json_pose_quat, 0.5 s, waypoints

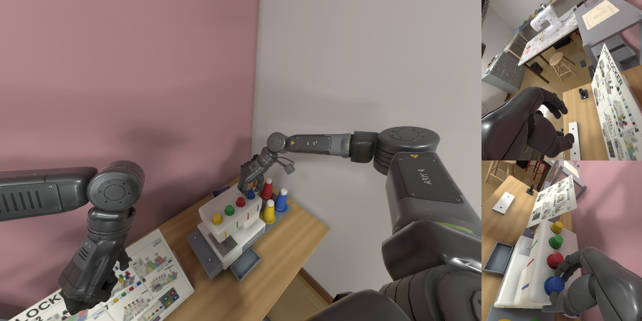R 448 -207 274, 0 0 -100, -1 100 0, 26, tips 16 25 124, 24 67 126, 6 66 126, -10 43 56, -22 42 51. L 253 189 383, 0 0 -100, 66 -75 0, 35, tips 16 -22 124, 24 -71 126, 6 -72 125, -10 -40 66, -22 -40 59. Base. Camera 72 -30 781, 72 -26 -64, -33 -94 0
{"right": {"position": [0.448, -0.207, 0.274], "rotation": [0.001, -0.004, 1.000, -0.002], "gripper": 0.026, "thumb": [0.016, 0.025, 0.124], "index": [0.024, 0.067, 0.126], "middle": [0.006, 0.066, 0.126], "ring": [-0.010, 0.043, 0.056], "little": [-0.022, 0.042, 0.051]}, "left": {"position": [0.253, 0.189, 0.383], "rotation": [0.001, -0.935, -0.354, -0.001], "gripper": 0.035, "thumb": [0.016, -0.022, 0.124], "index": [0.024, -0.071, 0.126], "middle": [0.006, -0.072, 0.125], "ring": [-0.010, -0.040, 0.066], "little": [-0.022, -0.040, 0.059]}, "base": [0.000, 0.000, 0.000]}

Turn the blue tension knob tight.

{"right": {"rotation": [-0.001, -0.506, 0.863, -0.001], "gripper": 0.038, "thumb": [0.015, 0.021, 0.124], "index": [0.023, 0.073, 0.125], "middle": [0.006, 0.074, 0.125], "ring": [-0.010, 0.040, 0.063], "little": [-0.021, 0.040, 0.058]}, "left": {"position": [0.254, 0.190, 0.383], "rotation": [0.001, -0.935, -0.355, -0.001], "gripper": 0.034, "index": [0.024, -0.071, 0.125], "little": [-0.021, -0.040, 0.059]}}
